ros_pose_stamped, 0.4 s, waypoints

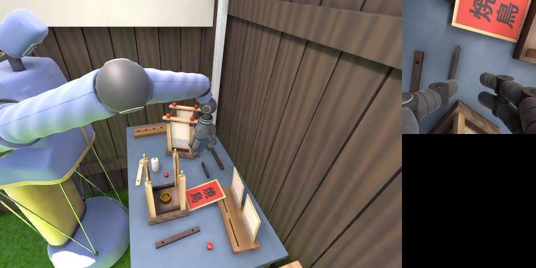R 780 -8 940, -5 -3 -100, -89 -46 6, 28, tips 0 -26 176, 15 25 179, -15 25 178. Base. Camera 735 -776 1626, 4 80 -60, 100 -1 5
pose: {position: {x: 0.7801, y: -0.0079, z: 0.9403}, orientation: {x: 0.855, y: -0.518, z: -0.014, w: 0.027}}
gripper: {position: 0.0282}
thumb: {thumb_x: 0.0000, thumb_y: -0.0260, thumb_z: 0.1765}
index: {index_x: 0.0152, index_y: 0.0248, index_z: 0.1786}
middle: {middle_x: -0.0152, middle_y: 0.0247, middle_z: 0.1784}
base: {forward: 0.0000, left: 0.0000, turn_left: 0.000}

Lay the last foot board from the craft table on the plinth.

pose: {position: {x: 0.8047, y: 0.0098, z: 0.8402}, orientation: {x: 0.802, y: -0.597, z: -0.010, w: 0.016}}
thumb: {thumb_x: 0.0000, thumb_y: -0.0260, thumb_z: 0.1764}
index: {index_x: 0.0152, index_y: 0.0248, index_z: 0.1785}
